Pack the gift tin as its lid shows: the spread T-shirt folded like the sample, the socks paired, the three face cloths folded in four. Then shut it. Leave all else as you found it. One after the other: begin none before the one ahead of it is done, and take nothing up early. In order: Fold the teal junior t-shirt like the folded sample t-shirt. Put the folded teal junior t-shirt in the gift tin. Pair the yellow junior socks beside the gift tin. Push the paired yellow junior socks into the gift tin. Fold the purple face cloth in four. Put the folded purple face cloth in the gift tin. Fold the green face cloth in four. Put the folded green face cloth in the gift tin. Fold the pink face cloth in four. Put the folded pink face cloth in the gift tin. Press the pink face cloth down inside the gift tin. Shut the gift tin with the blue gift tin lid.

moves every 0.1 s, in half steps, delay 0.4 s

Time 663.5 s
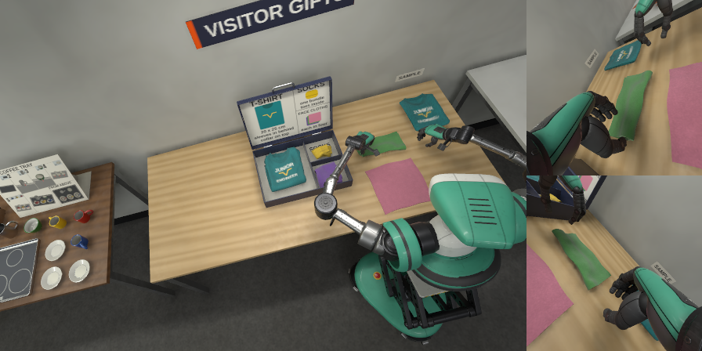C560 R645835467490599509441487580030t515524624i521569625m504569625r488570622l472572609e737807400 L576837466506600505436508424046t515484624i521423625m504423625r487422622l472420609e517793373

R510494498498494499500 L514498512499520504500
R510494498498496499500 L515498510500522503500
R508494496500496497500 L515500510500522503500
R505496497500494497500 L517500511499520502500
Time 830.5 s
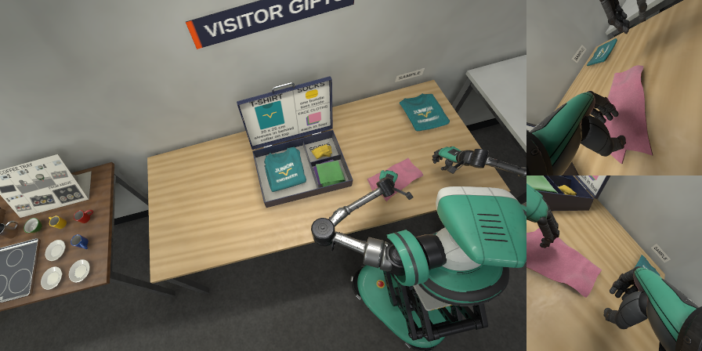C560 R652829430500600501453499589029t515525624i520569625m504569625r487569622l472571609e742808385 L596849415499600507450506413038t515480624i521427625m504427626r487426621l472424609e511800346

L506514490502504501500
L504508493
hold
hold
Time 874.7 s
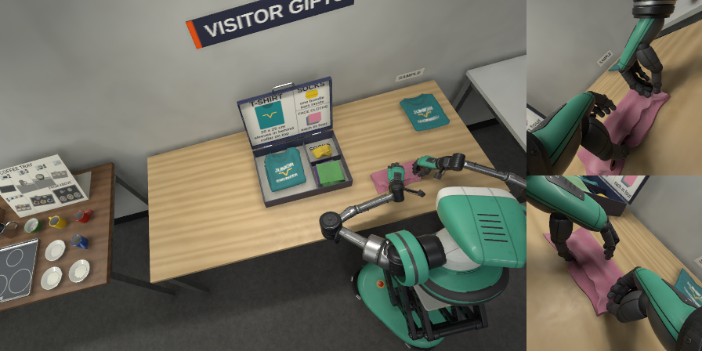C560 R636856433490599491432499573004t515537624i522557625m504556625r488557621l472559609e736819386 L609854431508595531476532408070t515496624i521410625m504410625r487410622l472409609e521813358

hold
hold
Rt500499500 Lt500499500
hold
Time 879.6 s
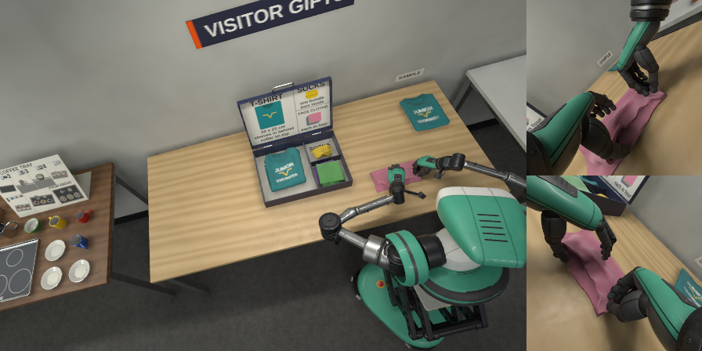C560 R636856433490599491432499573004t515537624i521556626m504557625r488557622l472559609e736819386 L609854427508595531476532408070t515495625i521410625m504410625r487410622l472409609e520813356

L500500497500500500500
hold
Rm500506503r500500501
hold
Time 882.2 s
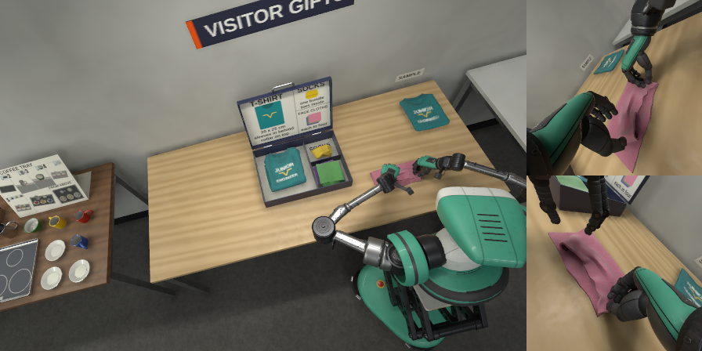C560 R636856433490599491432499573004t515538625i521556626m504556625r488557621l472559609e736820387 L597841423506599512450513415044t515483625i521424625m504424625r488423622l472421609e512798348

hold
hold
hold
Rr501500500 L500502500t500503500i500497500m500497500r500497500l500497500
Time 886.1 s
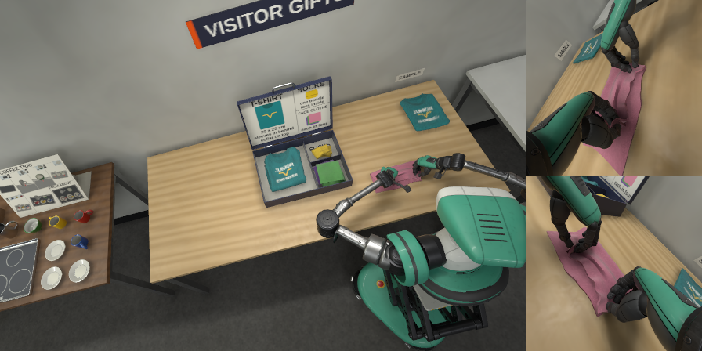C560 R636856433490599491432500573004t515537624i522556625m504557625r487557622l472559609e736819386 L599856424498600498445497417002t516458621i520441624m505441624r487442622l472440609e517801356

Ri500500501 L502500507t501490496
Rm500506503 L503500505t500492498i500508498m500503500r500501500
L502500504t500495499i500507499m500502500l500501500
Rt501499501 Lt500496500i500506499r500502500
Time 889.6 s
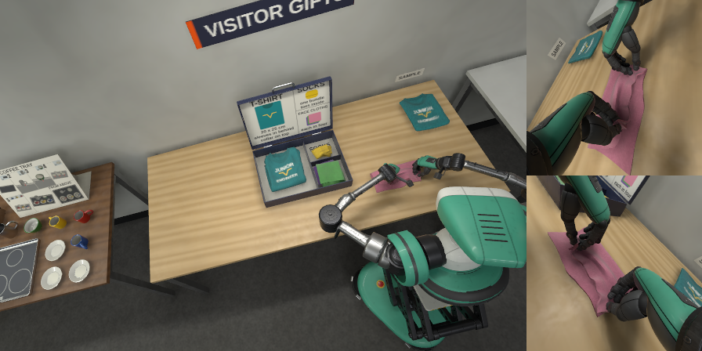C560 R636856433490599491432499573004t515538625i520556625m504557625r487557622l472559609e736819386 L600852425493599490443488419000t515458623i520443626m503446625r487451622l472449609e520799361

L498498499496504505500
L497498500495502506500
Rm500506503 L497498500493502505500
L497498497493504505500
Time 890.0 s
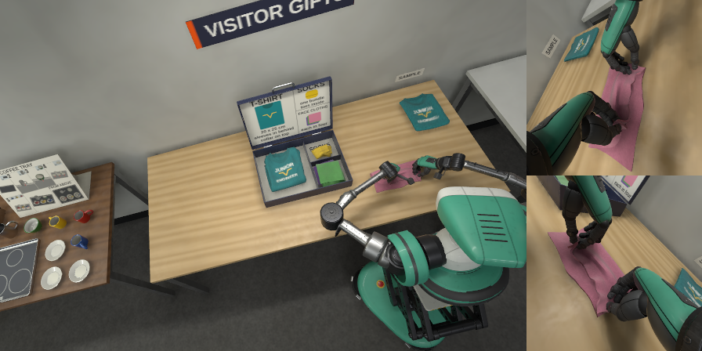C560 R636856433490599491432499573004t515538625i521556625m504556625r487557621l472559609e736819386 L599852425490599486442483420000t516458623i520443626m503446625r487451622l472449609e522798363

L497498497495504503500
Rt500499500i499499500 L497500497495504503500
L497500497493502505500
L497498497495502506500
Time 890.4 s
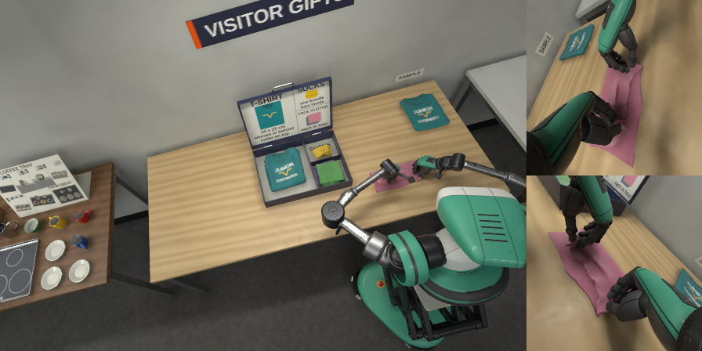C560 R636856433490599491432499573004t515537624i521556625m504556625r488557621l472559609e736819386 L599851425486597483441478423000t516458623i520443626m503446625r487451622l472449609e523797364

Rr499500501 L497498497495504506500
L495500496493504505500
L494500498493502505500
L494500498495502503500
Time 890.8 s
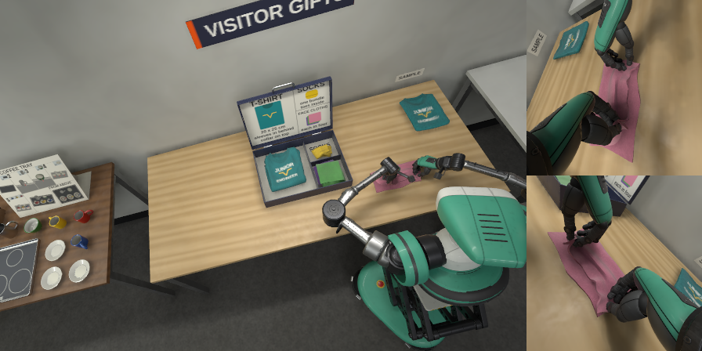C560 R636856433490599491432499573004t515537624i521556625m504556625r488557621l472559609e736819386 L598851424482596479440473425000t516458623i520443626m503446625r487451622l472449609e524797366

Ri501500500 L495500496495504503500
Rt501499500 L494500495493504505500
L494500495495502506500
R502508501i500501500r500501500 L493500496495502506500
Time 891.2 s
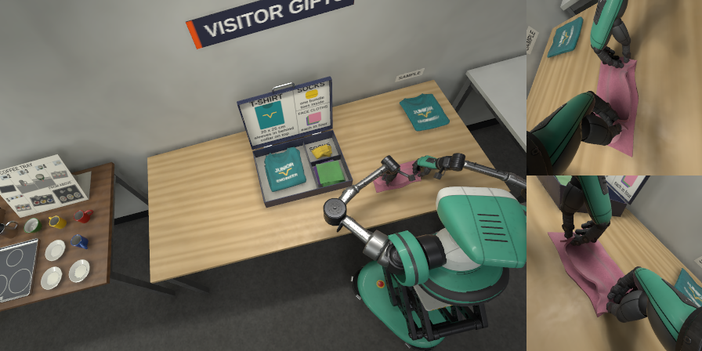C560 R636856433490599491432499573004t515537624i521556625m504557625r487557622l472559609e736819386 L597851423479595476439468427000t516458623i520443626m503446625r487451622l472449609e525796367

Rm499505503 L493500496493502505500
Rr501500499 L494502495495502503500
L494502495496502505500
Ri500501501
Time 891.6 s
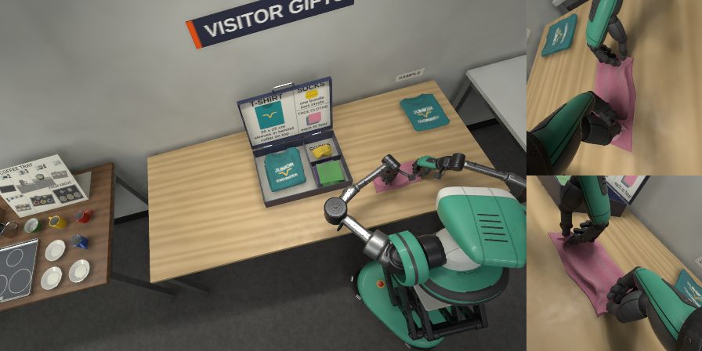C560 R635856433490599491432499573004t515537624i521555625m504557625r487557622l472559609e736819386 L596850422475593473439463430000t516458623i520443626m503446625r487451622l472449609e526796367

Rm499505502 L494500498497500503500t503473486
hold
hold
Rt501500501m499504502
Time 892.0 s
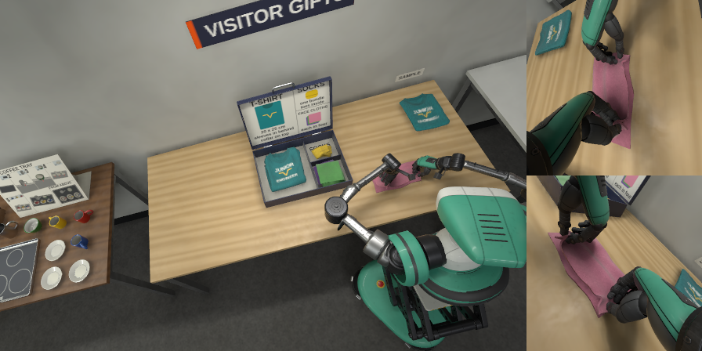C560 R635856433490599491432499573005t515537624i521556625m504557626r488557621l472559609e736819386 L595850421473592471438460432000t516458623i520443626m504445625r487451622l472449609e526795368

L497502500
Ri499501500m499503502r499500500 L497504500500500500500
L496506499
L494508498500500500500
L495510496500500500500
Ri501501499r500499501 L497512495501502498500
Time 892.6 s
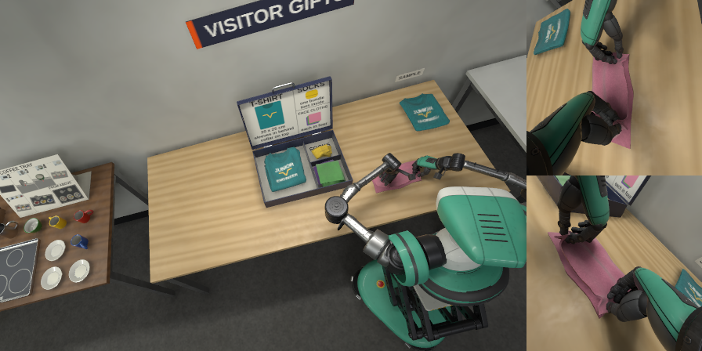C560 R635856433489599491432499573004t515538625i521556626m504557626r488557621l472559609e735819386 L595851421473591470438460433000t516458623i520443626m504445625r487451622l472449609e526795368

Rm500503501 L495512496
Rt502499499 L495510496503500500500e492498494
Ri500500501m500502501 L495510496e494496495
Ri500499501 L495508496500500500500
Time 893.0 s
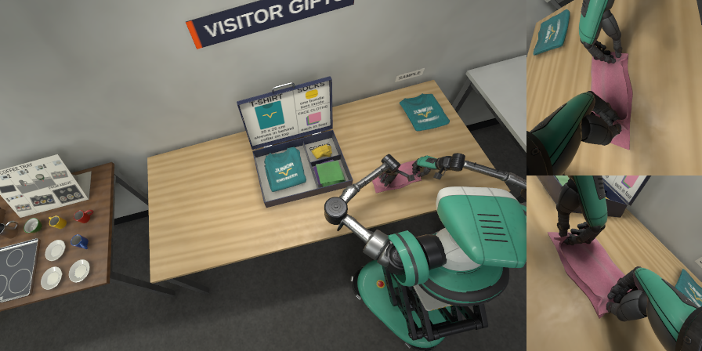C560 R635856433489599491432499573005t515537625i520557625m504557626r487557621l472559609e735819386 L595852420474592471437461433000t516458623i520443626m504445625r487451622l472449609e525796367

hold
Rr501500499 L496504499500500500500
Rt501500501
Rm499502502
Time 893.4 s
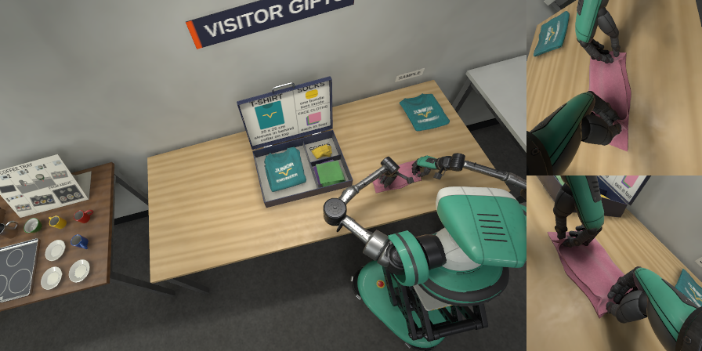C560 R635856433489599491432499573005t516537624i521557626m504557625r487556622l472559609e735820387 L595854420474593473436462433000t516458623i520443626m504445625r487451622l472449609e524796366

Rt500500501
hold
Rm499502501 L494502498t502483492i500512495m501503498r500495501l500495501
Rr499500500 L494500495t500502499i501498499m501493500r500486501l499487501
Ri499500499 L492500494t499516501i501489500m500489500r500483500l500481500
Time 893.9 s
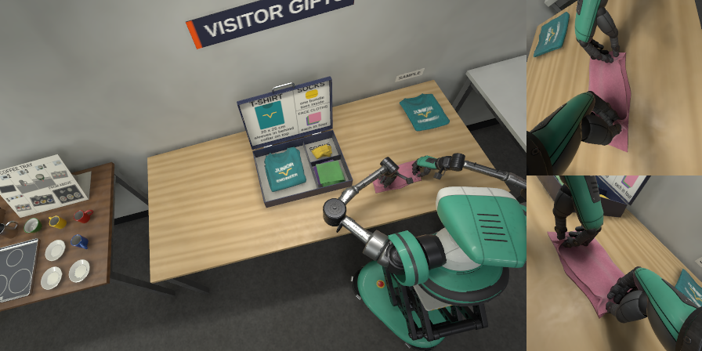C560 R635856433489599491432499573004t516537625i521556626m504557626r488557621l472559609e735820387 L595854420474593473436463433000t516458623i520443626m504445625r487451622l472449609e524796366

L491498495t499519501i500489499m500489499r501488499
L494498495t500517501i500490499m500491499r500492499l501491499
Rm500502501 L497498497t500507501i500496500m500494500
Ri501500500 L497498497t500501500m500498500r500497500
Rt500500499r500501501 L497498497t500499500i500501500m500501500
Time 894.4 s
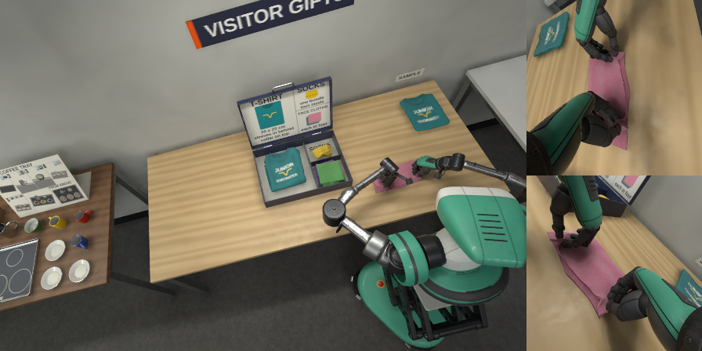C560 R635856433490599491432499573004t516537625i521556625m504556625r487557621l472559609e735820387 L594854419474593473436463433015t515466624i521436626m504435625r487436622l471434610e523796365

Ri501500501 L497496495m500502501
Rt499500500
L498498499m500502500
hold
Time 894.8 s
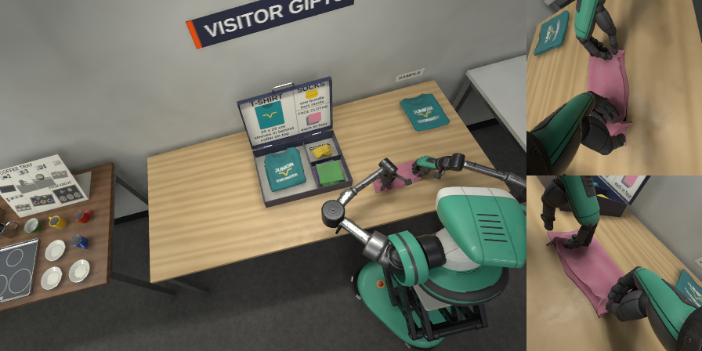C560 R635856433490599491432499573004t516537625i521556625m504556625r487556621l472559609e736820387 L592853418474593473436463433032t515477624i521430626m504429625r488431621l472428609e522796364

Rt499500500
hold
Ri499500500m500501502 Lt500503500i500496500m500497500r500496500l500496500
L499494502501500498500t500509500i500491500m500490500r500491500l500491500
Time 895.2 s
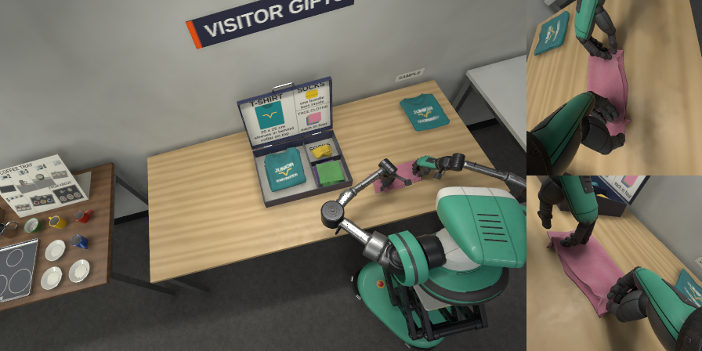C560 R635856433490599491432499573004t515538624i521556626m504557625r487557622l472559609e736820387 L592853417474593473436463433030t515476624i521431625m504431625r488430621l472428609e522796364

Ri500501500 L499488502504502495500t500509500i500491500m500489500r500491500l500491500
Rt499500500i500501500r501501500 L500480500508504494500m500493500
Rm500502501 L502474501509504492500m500498500
L500472503509504489500
Rr500501500 L502472504509506489500
L502476504509508489500
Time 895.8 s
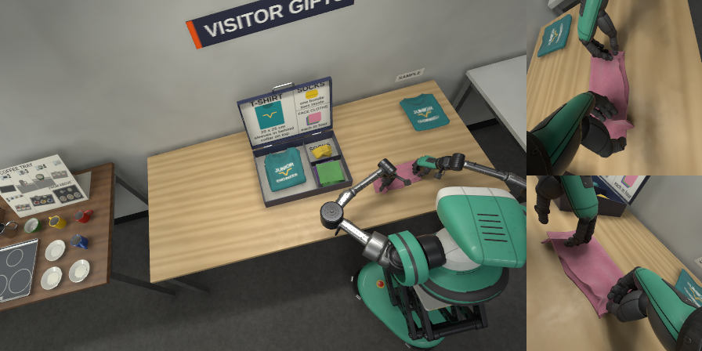C560 R635856433490599491432499573004t515537624i521556625m504556626r488557622l472559609e736820387 L592850417476594476434466432049t515485624i521422625m504420625r488421621l472419609e520796362

L503478505509510489500
Rr499500500 L506480508509510489500
L507480511509510489500
Ri501501500 L511480512507510488500
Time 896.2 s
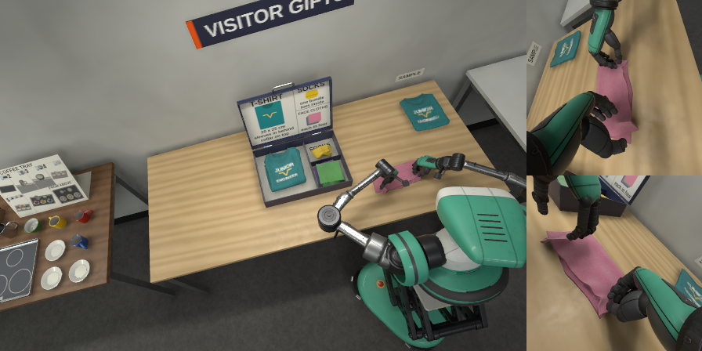C560 R635856433490599491432499573004t515537624i521556625m504556626r488557621l472559609e736820387 L592845418483597484429476433050t515485624i521421625m504420625r488421621l472419609e518795358

Rt499499500 L511482512507512488500
L513484513509512489500
Rm499502501 L513488516508510491500
L514492514506508492500
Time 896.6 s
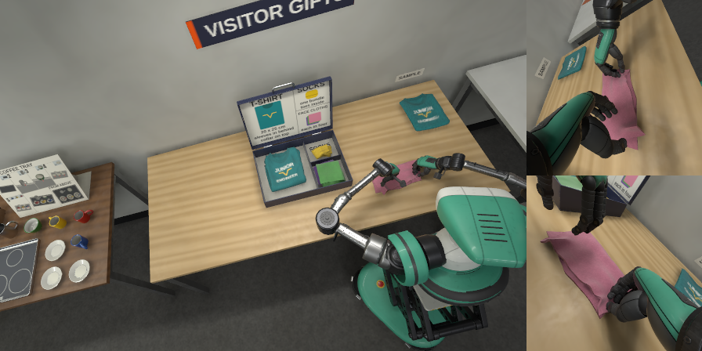C560 R635856433490599491432499573004t515537624i521556625m504556626r487557621l472559609e736820387 L594841420490599491423487438050t515485624i521421625m504420625r488420621l472419609e516796356

L513494513506508492500e502498501
Rm500502501 L511496509505506494500
Rt499500500i499500500 L508496506504504495500
L505500504
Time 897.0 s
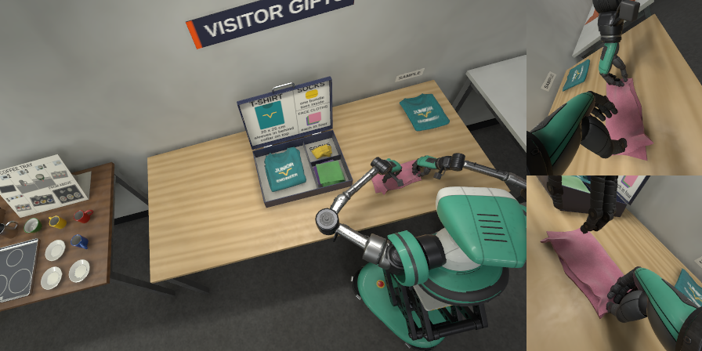C560 R635856433490599491432499573004t515537624i522557625m504556625r487557621l472559609e736820387 L597838423496600497418495443050t515485624i521421625m504420625r488420621l472419609e517797357

Rr500500501
hold
hold
L501504498500500497500
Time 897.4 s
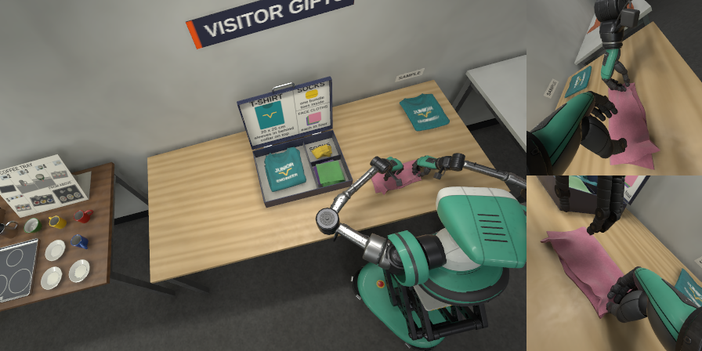C560 R635856433490599491432499573004t515537624i521557625m504556625r487557621l472559609e736819386 L599837425500600500416500446050t515485624i521421625m504420625r488420621l472419609e517796357

L501508496502502494500
L501512493504504493500
L502516491506504490500
L503520490507504488500
Rr500500499 L502522488507506488500
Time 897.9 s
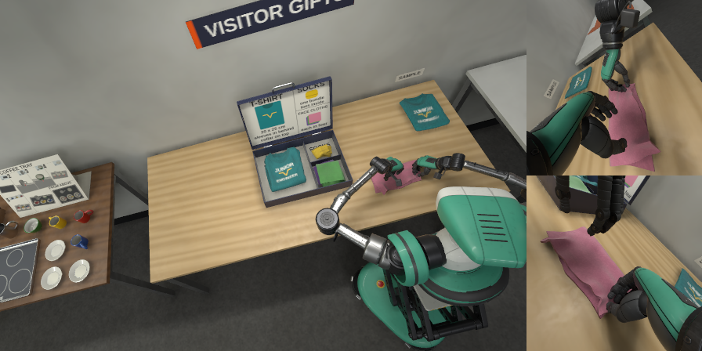C560 R635856433490599491432499573004t515537624i521557625m504556625r487557622l472559609e736819386 L599838424502600501416502446050t515485624i521421625m504420625r488420621l472419609e516797356

Ri501499500 L503522487509506486500
Ri501499500 L503522487507506485500
Ri501499501 L503518490506504487500
Ri500500501 L501516493505504491500
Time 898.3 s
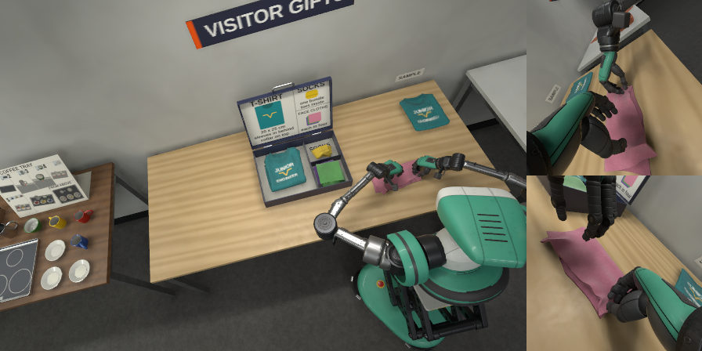C560 R635856433490599491432499573004t515537624i521557625m504556625r487557622l472559609e736819386 L600842422510599506414511450050t515485624i521421625m504420625r488420621l472419609e514801351

L502512494504504493500
L502508494502502494500
Rt500500501r501500501
Ri500501500 L500502500
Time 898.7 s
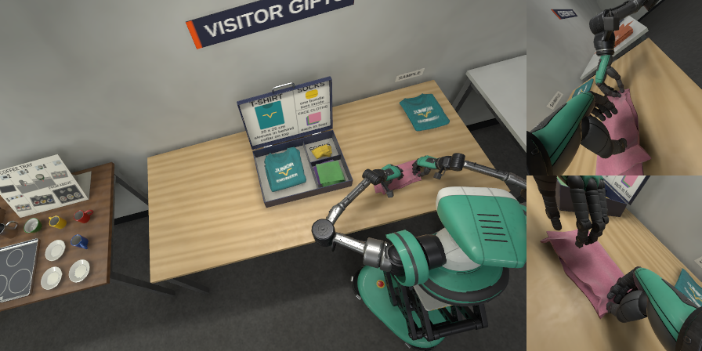C560 R635856433490599491432499573004t515537624i522556626m504556625r487557621l472559609e736819386 L601846420519598510414521454050t515485624i521421625m504420625r488420621l472419609e512804346

hold
hold
Ri499501499 L502502501
Rt500499499r499501500 L502506501
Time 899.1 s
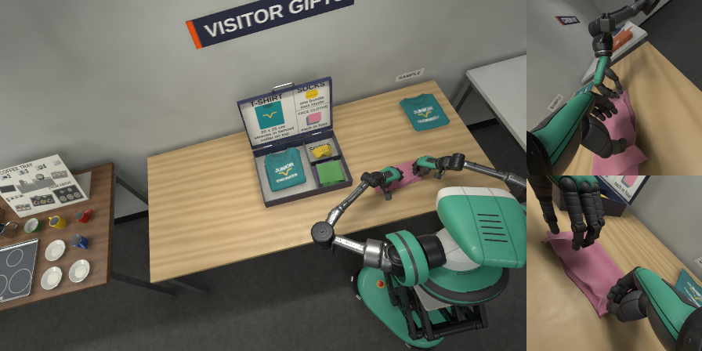C560 R635856433490599491432499573003t515538625i521556626m504556625r488557622l472559609e736819386 L601847419521597511414524455050t515485624i521421625m504420625r488420621l472419609e511805345

L500510500
L500514500
L498516499
L498516499
Ri501500501 L498514499
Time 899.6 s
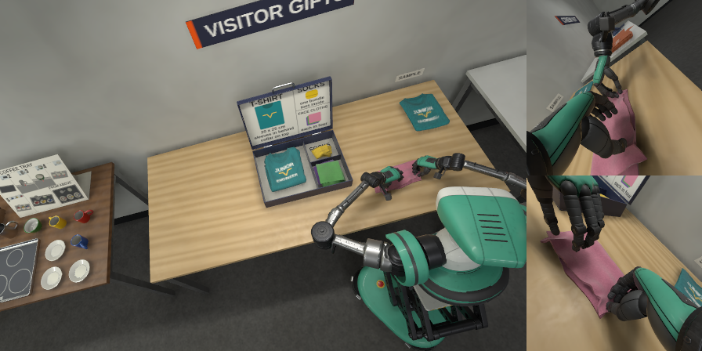C560 R635856433490599491432499573004t515537624i520556625m504557625r488557622l472559609e736819386 L601848419521597511414524455050t515485624i521421625m504420625r488420621l472419609e512806345

L497514500
L494514501
Rm500501502 L493514499
Rt499500501 L490512499
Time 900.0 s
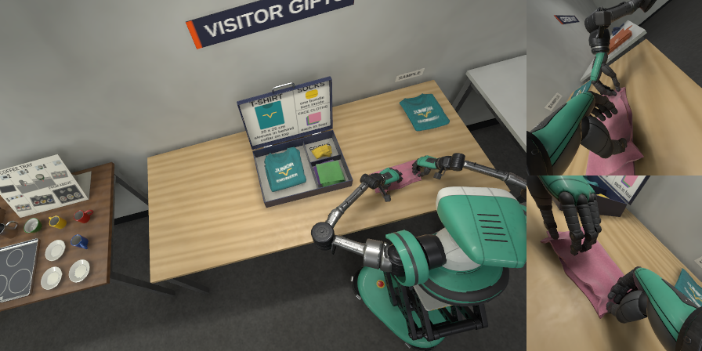C560 R635856433490599491432499573004t515537624i521556625m504557625r487557622l472559609e736819386 L601851419521597511414524455050t515485624i521421625m504420625r488420621l472419609e512807344

L487508500
Ri500501500 L486504501
Rm500502501 L486502501
Rr500500499 L487502500
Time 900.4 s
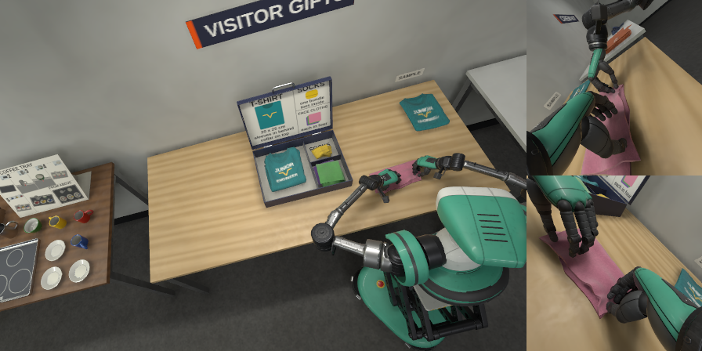C560 R635856433490599491432499573004t515537624i521556626m504556626r487557622l472559609e736819386 L599854419521597511414524455050t515485624i521421625m504420625r488420621l472419609e511808343

L486502501
L483502502
Rm500502501 L483500502t500502500
Rr500500501 L486500501t500502501
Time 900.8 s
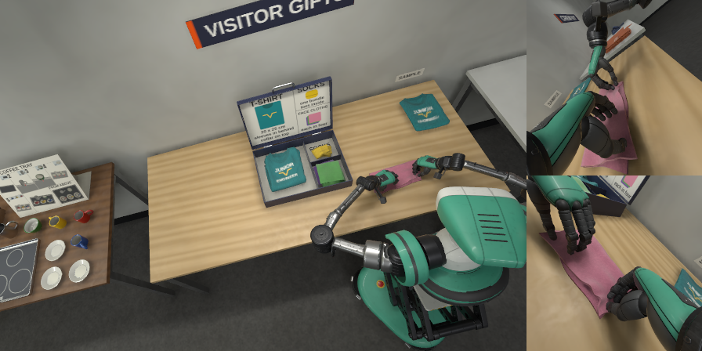C560 R635856433490599491432499573004t515538625i521556625m504556626r487557621l472559609e736819386 L596855419521597511414524455049t515485624i521421625m504420625r488420621l472419609e511807341

Rt499499500 L489500501t499503501
Rt499499499 L492500501
L492502501
hold
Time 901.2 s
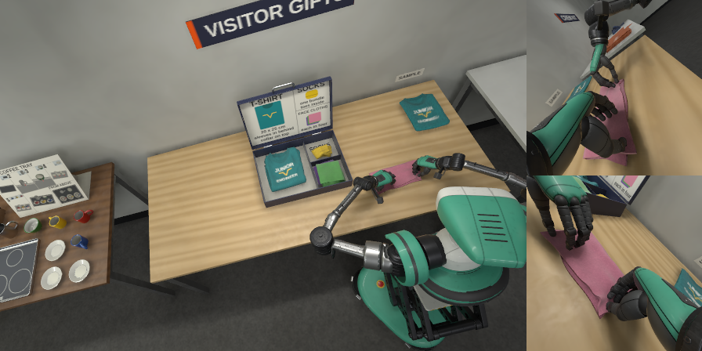C560 R635856433490599491432499573004t515538625i521556625m504556625r487557621l472559609e736819386 L593855419521597511414524455049t515485624i521421625m504420625r488420621l472419609e510807339

hold
Ri499500500
Rm499501501 Lt499503499
hold
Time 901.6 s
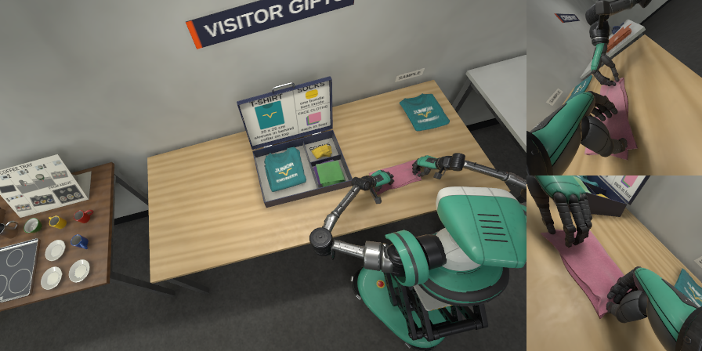C560 R635856433490599491432499573004t515537624i521556625m504556625r487557622l472559609e736819386 L591855419521597511414524455049t515485625i521421625m504420625r488420621l472419609e510807339

L500496500500498500500
L499490502500494500500
Rt500500501i501501500 L499484502499490502500
Rm500502501 L500480503499488502500t500499500e496482499
L499478502497486503500
L497478503497484503500
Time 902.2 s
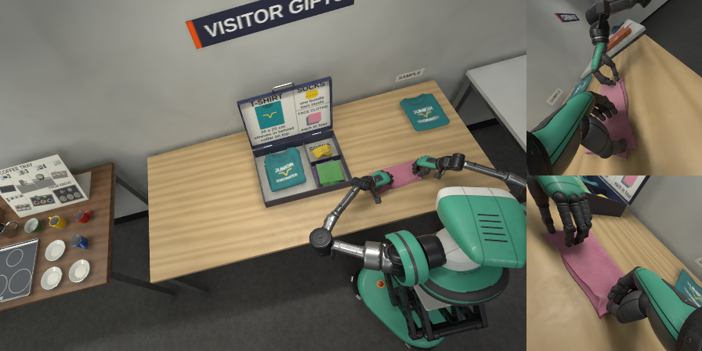C560 R635856433490599491432499573004t515537624i520556625m504556625r487557622l472559609e736819386 L591854419521597511415524454051t515487624i521421625m504420625r488420621l472419609e509807338

L497484503497484503500
L497490503497484503500
L496494502497484503500
L496496502497484503500
